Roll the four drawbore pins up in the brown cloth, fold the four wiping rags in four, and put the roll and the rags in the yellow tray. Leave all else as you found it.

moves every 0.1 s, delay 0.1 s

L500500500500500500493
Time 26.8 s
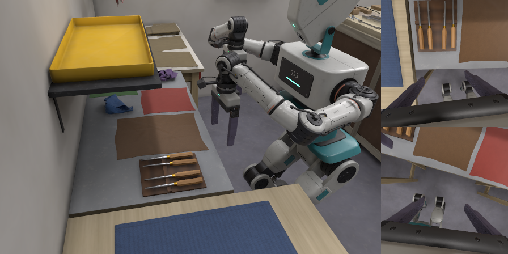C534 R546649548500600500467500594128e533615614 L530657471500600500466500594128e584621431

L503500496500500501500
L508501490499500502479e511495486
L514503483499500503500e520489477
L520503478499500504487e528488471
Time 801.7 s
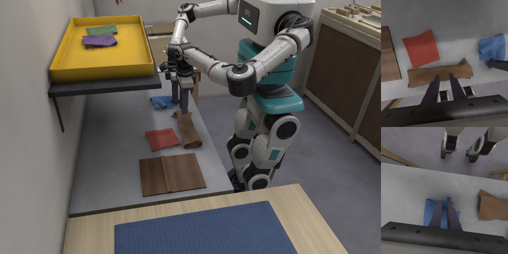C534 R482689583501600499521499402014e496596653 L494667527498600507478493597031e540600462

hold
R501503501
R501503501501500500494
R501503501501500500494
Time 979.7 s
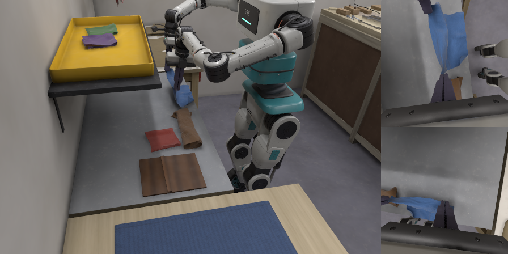C534 R470660617488599490479507598002e516585688 L485662567485599506597513521002e524603494

hold
hold
L499500500500500501500
R495502498500500503500 L495502498500500503500
R489505496499500506500 L491504497499500506500
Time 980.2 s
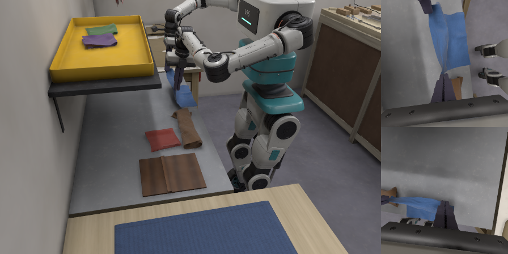C534 R470660617487599490479507598002e516585688 L484662567484599506597515521002e524603494

R485507494498501508500 L487506495498500509500
R482509494497501511500 L484508495498500511500
R481510494497501511500 L483509494498500511500
R481510494498501510500 L483510494498500510500
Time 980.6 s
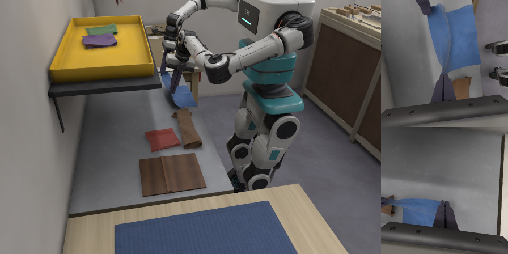C534 R463663614474596488479507598002e516587687 L478665565471596503594528520002e525604493

R481512494498500508500 L485511495498500508500e501501498
R482513494499500506500 L486511495499499506500
R483513495499500505500 L485511495499500505500
R484513495499500505500 L486513495499500504500
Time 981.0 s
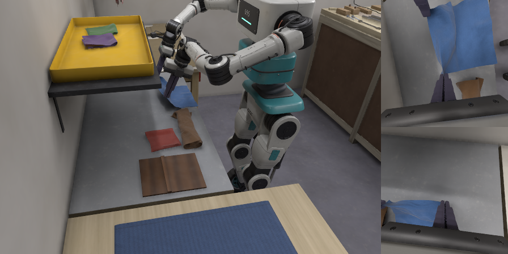C534 R455669611464592486479507598002e515590686 L471670563461592501590539520002e525605492

R485514495499500504500 L487513496499500505500
R484514495499501504500e494504493 L487513496499500505500
R484514496499501504500 L486513495500500504500
R484513495499500504500 L485512495500500503500
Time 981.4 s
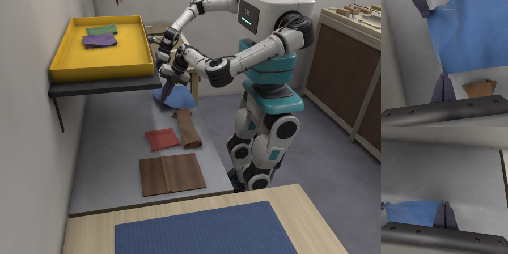C534 R448674609459590485479507598002e512593682 L466675561455589499588544519002e526608493

R485514495499500503500 L486513495499500503500
R485514495 L487512496
R488511496500500502500 L489510497500500502500
R492507497 L492507498
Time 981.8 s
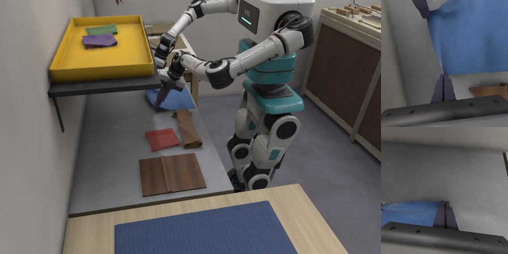C534 R442680607455588484479507598002e509596678 L460681559452588499586547519002e527610494

R497503499 L496503499
hold
hold
hold
R498502500 L499502500
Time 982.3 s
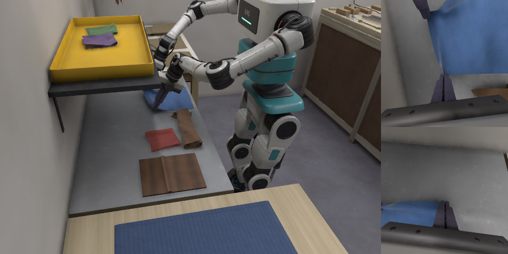C534 R440682607454587484479507598002e509597677 L458682558451587499585548519002e527610494

R497504500 L498504500
R497505499499500501500 L497505500500500501500
R496506499 L496506499
R496507500 L496507499
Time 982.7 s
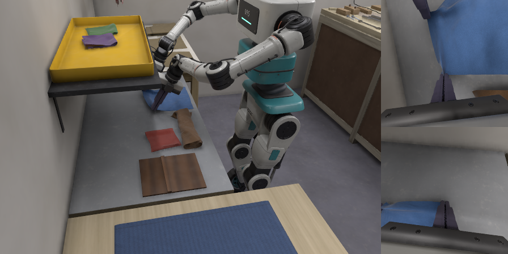C534 R438684606453587484479507597002e508598676 L457684558450587499585549519002e527611495

R496507499500500501500 L495506499499500501500
R496506499 L496505500
R497504500 L498503500
L499501500
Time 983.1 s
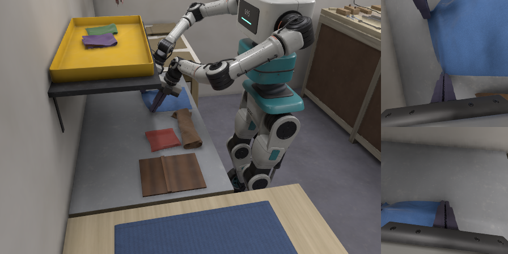C534 R436687606452586484479507598002e508600675 L455687558450586498585550519002e527612496

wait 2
R500500500500500500510 L500500500500500500510
R500500500500500500506 L500500500500500500506
R500500500500500500510 L500500500500500500510
hold
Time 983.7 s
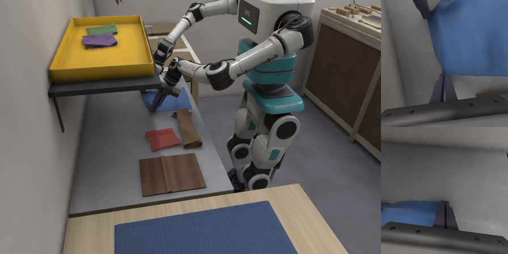C534 R436687606452586484479507598002e508600675 L455687558450586498585550519006e527612497

R500500500500500500507 L500499500500500500506
L500498501
R500499501500500500504 L500497501500500500505
R500498501 L500495501
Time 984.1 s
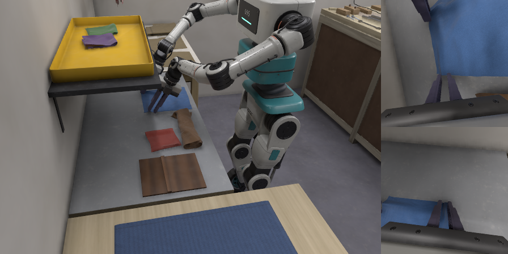C534 R437687606452586484479507598023e508600675 L455686558450586498585550519023e527612497

R501495501500500499503 L501493501501500499500
R504489502500500498500 L503489501501500498500
R506484503501500497500 L506485502500500498505
R507484503 L507485503500500497500
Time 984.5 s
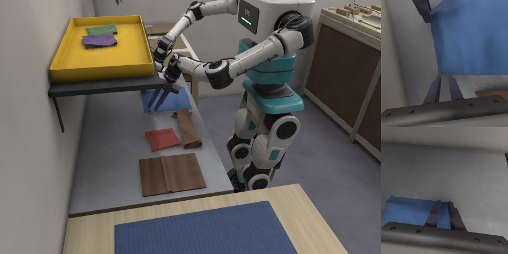C534 R438683607454587484479507598026e508598676 L456682558451587499586548519028e527611496

R508486503500501497503 L507489503501500497500
R509492503499506496500 L507494503501500496500
R509497503498511496500 L507498503500500495500
R509500503498514495500 L506501504500500495500
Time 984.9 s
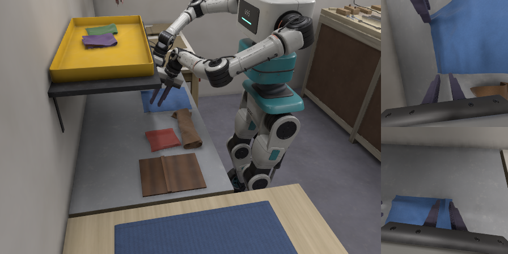C534 R441678608457589486486509599029e509595678 L459678560456590500588543519028e526609495

R509501504498516495500 L506502504500499495503
R510501503497516495500 L506502504500499495500
R510500503497516495503 L505501504500500495500e496495507
R510500503498516495500 L505501504500500494500
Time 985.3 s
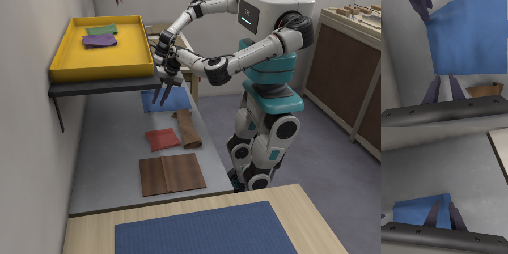C534 R445678610462592492510513599029e509596678 L462679562463593499591537520028e525608498

R510500502498516495500 L505501504500500494500
R510500503497516495500 L505501504500499495500
R510500503497516495500 L505501504500499495500
R509501503498516495500 L506502505500500495500
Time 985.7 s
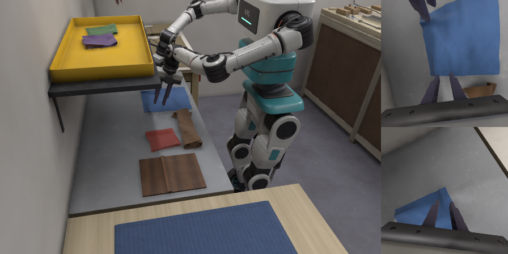C534 R449678611466594497532515594032e508597677 L463679563470595499593530520031e524607501

R509501502498516495500 L505502504500500495503
R509501503497516495500 L505502503500500495500
R509501503497515495500 L506502503500500495500
R508501502497515495500 L506502504500500496500
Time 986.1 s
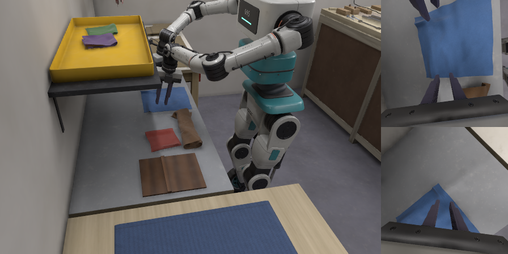C534 R454679612474597500557515581032e508598676 L466680565478598499595521521034e523607504

R508502502498516495503 L505502503500499496500
R507503502498516495500 L505502503500499496500
R507504502497516495500 L505503503500500496500
R507504502497516495500 L506503503500500496500
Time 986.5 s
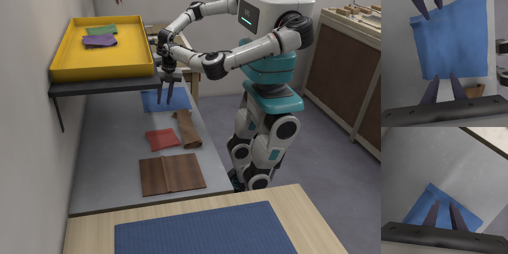C534 R457680613482598502576513564032e508599675 L468681567484599499596516521034e523607506

R508504502497516495500 L505503503500500496500
R507505502498516495500 L505503503501500496500
R506505502498516495500 L506503503501500496500
R506505501497515496500e500500500 L506503503500500496500
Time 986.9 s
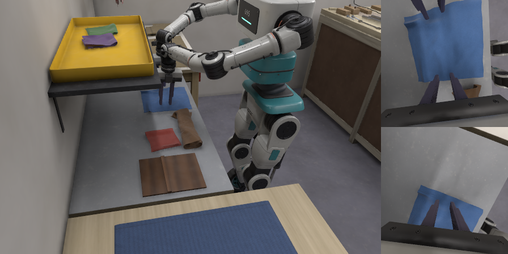C534 R460682614490599502590508543035e508600675 L471682568491600500597509521034e523607509

R507506502497515496500 L505504503500500496503
R504505502498512496500 L504503503500500497500
R503503501499508497500 L503502502500500498500
R502501500499504499500
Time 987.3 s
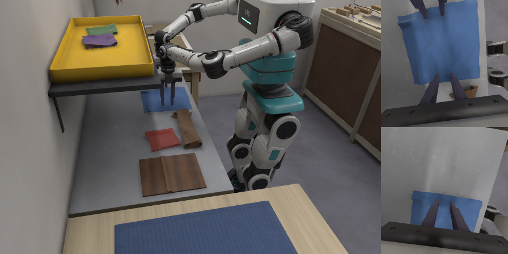C534 R462684615496600500597504523035e508601675 L473684569496600500598504521037e523608511

hold
R500500500500500500500
hold
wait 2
R501504500500501499500 L499504500500501499500
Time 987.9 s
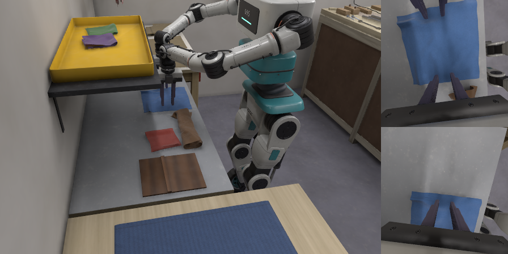C534 R463684615497600499598503521035e508601675 L473684569496600500598504521037e523608512

R502508501500501498500 L499508500500501498500
R502509501501501498500 L500509500501501497500
R501508500501501498500 L500507501501501498500
R500507500 L500507500500501499500
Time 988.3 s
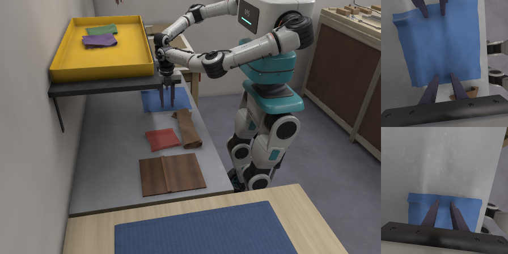C534 R464687615499600500598501520035e508602674 L473687569500600500598500520037e524609514

R500506501 L500506500
R500505500 L500505500
R500504500 L500504500500500500497
L500503500500500500508
